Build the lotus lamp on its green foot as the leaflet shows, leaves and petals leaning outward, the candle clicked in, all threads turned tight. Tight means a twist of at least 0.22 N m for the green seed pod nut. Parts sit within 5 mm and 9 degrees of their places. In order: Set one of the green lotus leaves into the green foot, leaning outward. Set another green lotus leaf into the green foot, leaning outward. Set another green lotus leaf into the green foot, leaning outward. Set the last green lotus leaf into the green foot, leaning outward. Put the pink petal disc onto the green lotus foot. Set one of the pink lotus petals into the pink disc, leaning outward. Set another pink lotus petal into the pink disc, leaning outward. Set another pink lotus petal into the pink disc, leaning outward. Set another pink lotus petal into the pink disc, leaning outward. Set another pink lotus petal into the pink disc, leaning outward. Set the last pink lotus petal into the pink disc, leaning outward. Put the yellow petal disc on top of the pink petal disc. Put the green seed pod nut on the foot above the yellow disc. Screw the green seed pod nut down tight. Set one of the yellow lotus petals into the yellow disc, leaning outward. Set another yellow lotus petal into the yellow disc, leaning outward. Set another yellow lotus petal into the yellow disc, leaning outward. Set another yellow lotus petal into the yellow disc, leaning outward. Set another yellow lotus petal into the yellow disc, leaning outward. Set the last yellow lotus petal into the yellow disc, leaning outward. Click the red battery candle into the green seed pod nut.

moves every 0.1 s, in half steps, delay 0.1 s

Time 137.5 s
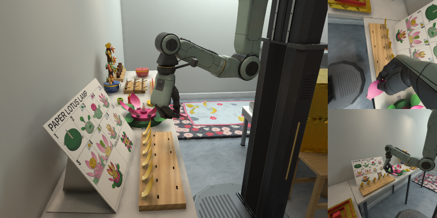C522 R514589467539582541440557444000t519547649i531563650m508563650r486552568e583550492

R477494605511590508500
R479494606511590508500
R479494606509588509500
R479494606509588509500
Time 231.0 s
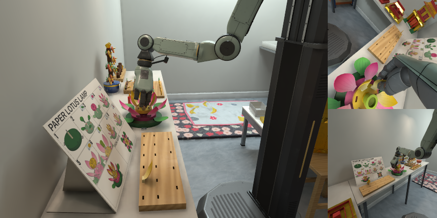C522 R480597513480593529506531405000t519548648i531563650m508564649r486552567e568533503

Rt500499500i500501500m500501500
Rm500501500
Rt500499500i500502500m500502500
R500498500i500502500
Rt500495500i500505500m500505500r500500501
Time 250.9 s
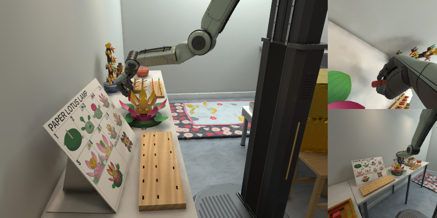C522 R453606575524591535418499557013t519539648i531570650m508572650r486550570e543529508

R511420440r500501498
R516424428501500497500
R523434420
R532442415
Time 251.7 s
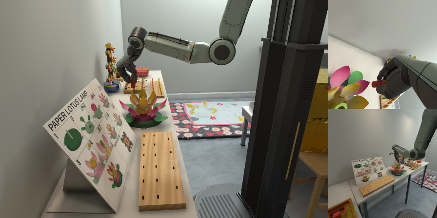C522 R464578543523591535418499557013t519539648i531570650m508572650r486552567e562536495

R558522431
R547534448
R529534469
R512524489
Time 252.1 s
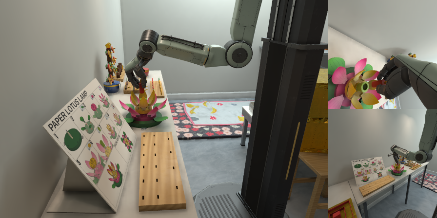C522 R476581528524590535418499557013t519539648i531570650m508572650r486552567e575538492

R503512496
hold
R500500500
hold
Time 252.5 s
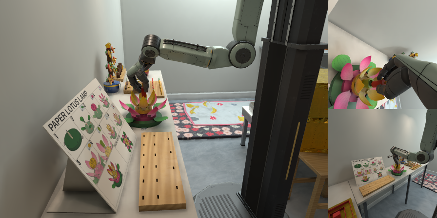C522 R478585526524590535418500557013t519539648i531570650m508572650r486552567e577538491

hold
R497504499497500506500t502520493i498490496m499490496r500500501
R497506499494500510500t503526491i497487495m499488495
R500508500495500507500m499487495
R500508500t504527490i497486495
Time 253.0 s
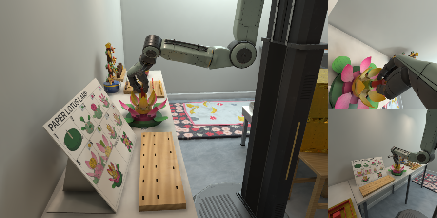C522 R477585526521592533418498557012t519540648i531569650m508572650r486552568e579538492

R500510500m499487494
R499512498
hold
hold
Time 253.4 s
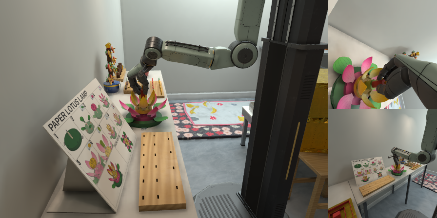C522 R477588526520593532418498557012t519540648i531569650m508572650r486552568e579538492

hold
hold
hold
R500506500t503528489i497485494m500486494
R500512500t503529489
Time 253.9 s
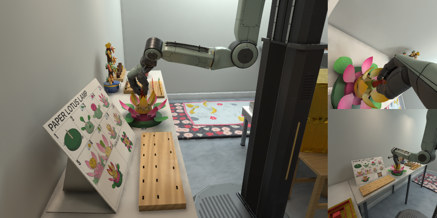C522 R477588526520593532418498557012t519540648i531569650m507572650r486552568e579538492

R501514502
R500512500t504529489
R500518500
R500522500
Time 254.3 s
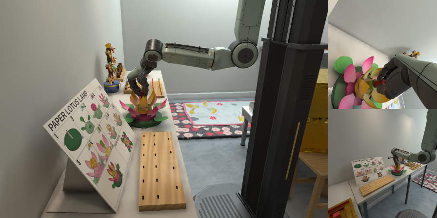C522 R477589526519593532418497557012t518540648i531569650m508572650r486552568e579538491

hold
R501520502
hold
hold
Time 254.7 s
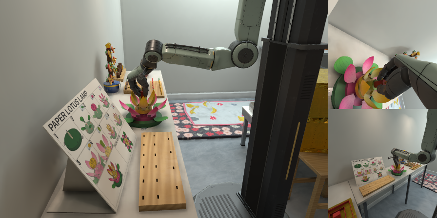C522 R477590526519593532418497558012t518540648i531568650m508572650r486552568e579538492

R500508500
R498496501
R498496501500500500500
hold
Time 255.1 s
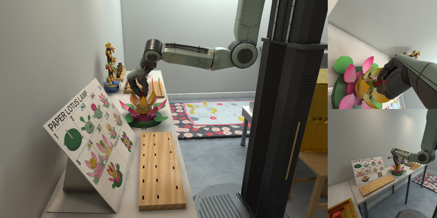C522 R477589526520593532418498557012t518539648i531568650m508572650r486552568e579538492

R497496499
hold
Rt503523492i498490496m499489495
Rt501508498i499497499m500496499
Rt500499500i500501500m500501500
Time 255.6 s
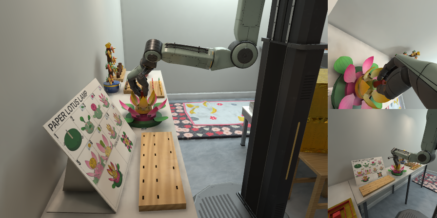C522 R477589526520593532418497558012t518539648i531568650m508572650r486552568e579538492

R497496499
Ri500501500m500501500
Rt500501500i500501500m500501500
R500498500t500499500i500503500m500503500
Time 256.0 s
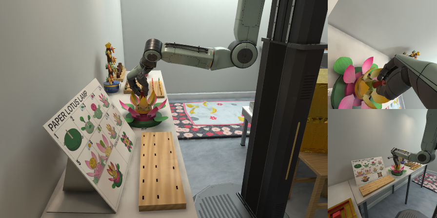C522 R477589526519593532418497558017t518536649i531570650m508574650r486552568e579538491

Rt501495499i500509500m500507499r500499503
Rt501492499i500511500m500508499r500499506
R499494498t501494500m500505500r500499506
R497486495t501498500r500499506
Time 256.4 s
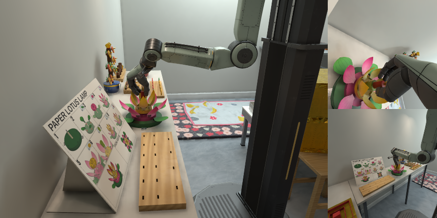C522 R477588526519593532418497558031t519530648i531579650m508581649r486551572e579538491

R495474491r500499505
R493466488r500498505
R498458488t500501500
R504450491
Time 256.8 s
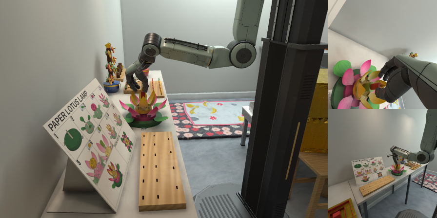C522 R476582524519593532418497557033t519530648i531581650m508582650r486549579e578538491

R517440498
R529438503
R528448506
R521466505
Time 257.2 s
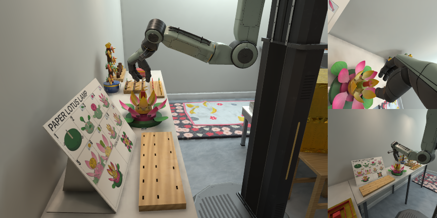C522 R480569523519593532418497557032t519530648i531581650m508582650r486548579e579538491

R511484503
hold
hold
hold
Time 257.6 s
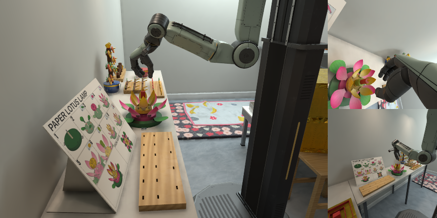C522 R482566524519593532418497557032t519530648i531581650m508582650r486548579e580538491

hold
hold
hold
hold
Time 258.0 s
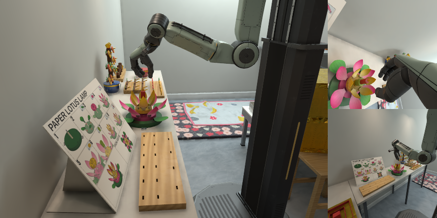C522 R482566524519593532418497558032t519530648i531581650m508582650r486548579e580538491

hold
hold
hold
hold
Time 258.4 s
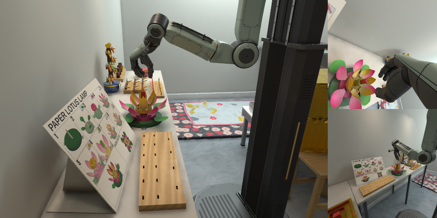C522 R482566524519593532418497558032t519530648i531581650m508582650r486548579e580538491

done
